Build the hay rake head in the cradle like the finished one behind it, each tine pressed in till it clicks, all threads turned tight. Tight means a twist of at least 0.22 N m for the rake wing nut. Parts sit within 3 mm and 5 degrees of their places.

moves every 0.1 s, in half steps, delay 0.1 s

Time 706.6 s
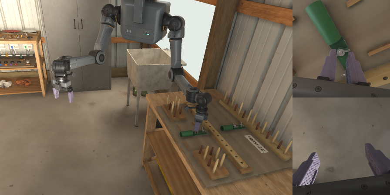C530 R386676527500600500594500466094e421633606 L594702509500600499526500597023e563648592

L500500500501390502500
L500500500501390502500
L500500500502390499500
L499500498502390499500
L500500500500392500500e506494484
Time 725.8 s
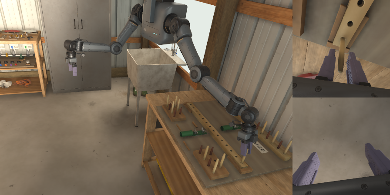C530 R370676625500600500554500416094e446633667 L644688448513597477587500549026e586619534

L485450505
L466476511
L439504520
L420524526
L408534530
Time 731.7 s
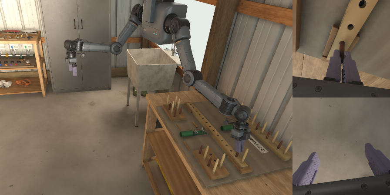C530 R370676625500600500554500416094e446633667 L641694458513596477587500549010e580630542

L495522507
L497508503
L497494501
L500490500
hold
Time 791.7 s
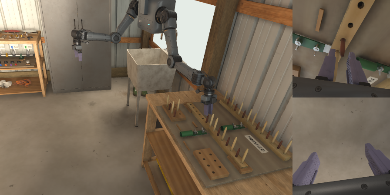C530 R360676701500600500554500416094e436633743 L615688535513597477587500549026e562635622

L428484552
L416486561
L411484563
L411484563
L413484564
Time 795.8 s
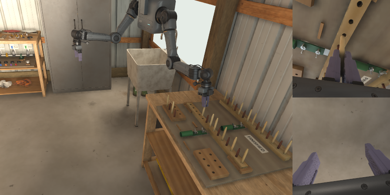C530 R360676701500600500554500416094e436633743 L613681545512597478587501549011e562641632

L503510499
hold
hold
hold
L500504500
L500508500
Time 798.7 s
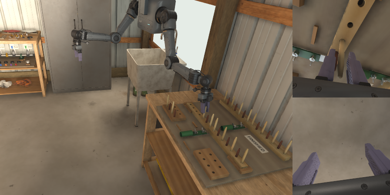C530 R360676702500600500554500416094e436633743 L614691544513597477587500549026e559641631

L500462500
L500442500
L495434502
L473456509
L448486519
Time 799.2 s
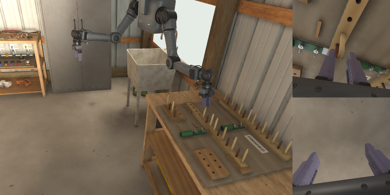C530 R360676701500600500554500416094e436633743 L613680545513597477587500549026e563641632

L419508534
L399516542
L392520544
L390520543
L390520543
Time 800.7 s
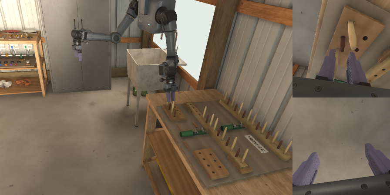C530 R360676701500600500554500416094e436633743 L557689566513597477587500549026e564649662

L500536500
L500528500
L500516500
hold
hold
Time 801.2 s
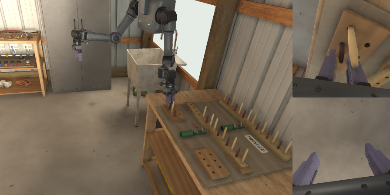C530 R360676702500600500554500416094e436633743 L557696566512597477587500549026e556650664

L503498499500500500474
hold
L500500500
hold
hold
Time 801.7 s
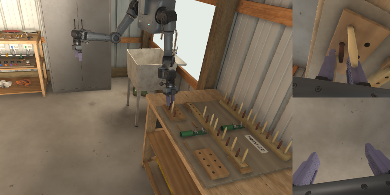C530 R360676701500600500554500416094e436633743 L558696566512597477587500549024e556650664

hold
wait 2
L500498500
L500484500
L500466500
L504448500
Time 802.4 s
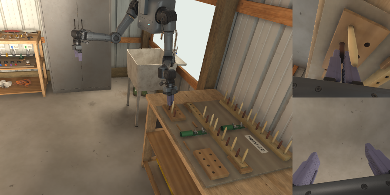C530 R359676702500600500554500416094e436633743 L558695566513597477587500549010e557650664

L512438502e561484478
L533454508
L556478510
L581492500
L598492483
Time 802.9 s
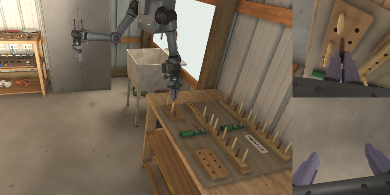C530 R360676701500600500554500416094e436633743 L565683568512597477587500549010e568648662

L604492472
L604492466
L605492464
L602492465
L591492467
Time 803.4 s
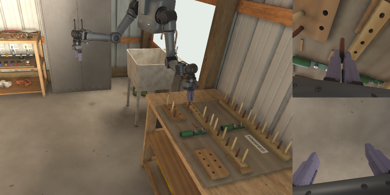C530 R360676702500600500554500416094e436633743 L593681561512597478587501549010e561648653

L576494473
L549506482
L524516492
L507516498
L503510499
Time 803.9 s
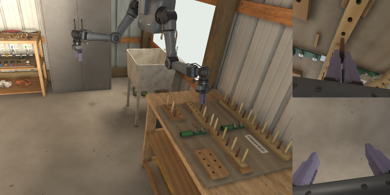C530 R360676701500600500554500416094e436633743 L610682555512597478587500549010e561645642

hold
hold
hold
L498510499
L498520499
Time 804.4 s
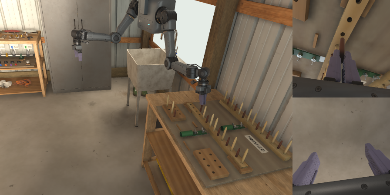C530 R360676701500600500554500416094e436633743 L611683555513597477587500549010e560645641

L499522502
L499522502
L500522500
L500522500
L501524498
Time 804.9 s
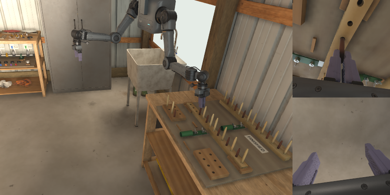C530 R360676702500600500554500416094e436633743 L610689555512597477587500549010e557645641

L500530500
L499530502
L497530503
L496524505
L495522507
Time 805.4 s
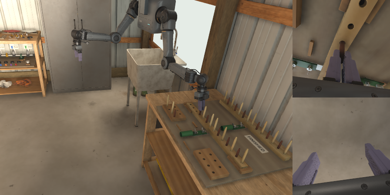C530 R360676701500600500554500416094e436633743 L611694555513596477587500549010e553645640

L497506503
L497492501
L500490500
hold
hold
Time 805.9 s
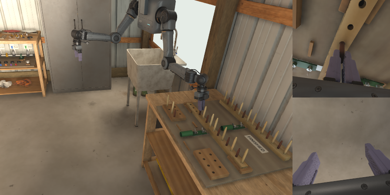C530 R360676702500600500554500416094e436633743 L611694555513597478587500549010e554646640

hold
L500496500
L500500500500500500516
hold
hold
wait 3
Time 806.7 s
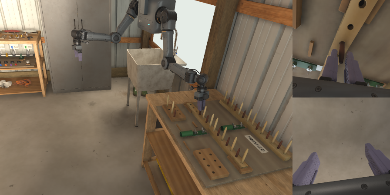C530 R360676702500600500554500416094e436633743 L611694555513597478587500549025e554645640

L500498500
L500484500
L497468501
L483464506
L460470515
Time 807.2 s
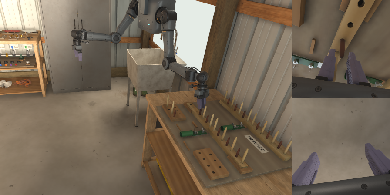C530 R360676701500600500554500416094e436633743 L610689555513597477587500549026e556645641

L430480528
L408484536
L397486543
L393484542
L393482542e555496554
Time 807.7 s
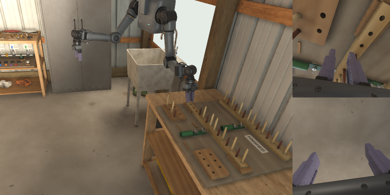C530 R360676702500600500554500416094e436633743 L587684564513597477587500549026e559649656

L393482542e566488539
L393484542
L400484540
L425488530
L453492517
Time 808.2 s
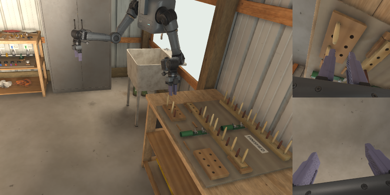C530 R360676702500600500554500416094e436633743 L559679575513597477587500549026e576645666

L476496506
hold
hold
hold
hold
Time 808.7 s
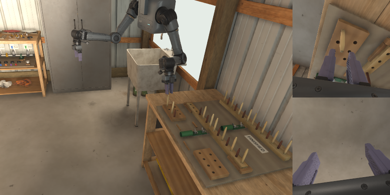C530 R360676702500600500554500416094e436633743 L554679577513597478587500549026e580644665

L501514498
L501532498
L501550498
L501560498
L500550500
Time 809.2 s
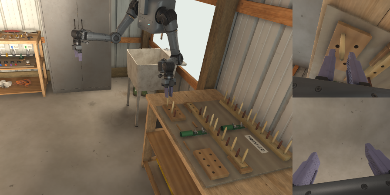C530 R360676702500600500554500416094e436633743 L554687576512597478587500549026e574646668

L499532502498500499474
L502514501
L502504501
hold
hold
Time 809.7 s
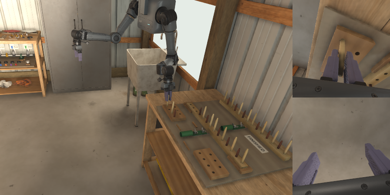C530 R360676701500600500554500416094e436633743 L554693577513596477587500549012e564649672

hold
L500498500
L500480500
L501458498
L510432497
L521418495502500501500e574472461
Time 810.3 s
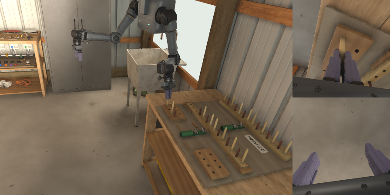C530 R359676702500600500554500416094e436633743 L554689577513596477587500549011e570647670

L551440489
L582474481
L604500479
L616510474
L621512472
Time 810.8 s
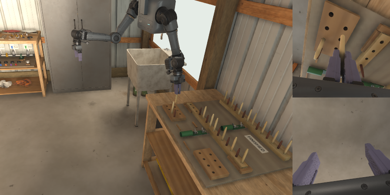C530 R360676702500600500554500416094e436633743 L572676573512597478587501549011e574646666

L620514474
L613514476
L599514479
L567518486
L534522493
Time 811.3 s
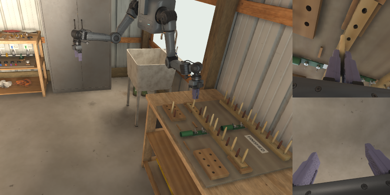C530 R360676701500600500554500416094e436633743 L603680567512597478587501549011e562648654

L513520499
L504510500
L501504498
hold
hold
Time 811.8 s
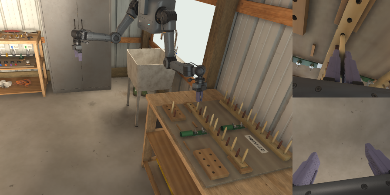C530 R360676701500600500554500416094e436633743 L607684566513597478587500549011e559648651

hold
L501504498
L501508496
L501514498
L500520500
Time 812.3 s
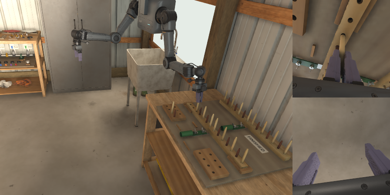C530 R360676701500600500554500416094e436633743 L607685565512597478587500549011e558648650

L500526500
L500528500
L499530502
L497530503
L496526505
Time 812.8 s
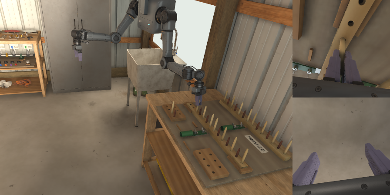C530 R360676701500600500554500416094e436633743 L608691565513597477587500549011e553648649

L495522507
L496506505
L497492501
L500488500
hold
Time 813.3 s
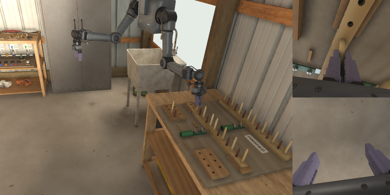C530 R360676702500600500554500416094e436633743 L607691565513597477587500549011e552649649

hold
hold
hold
L500502500
L500508500498500499515
hold
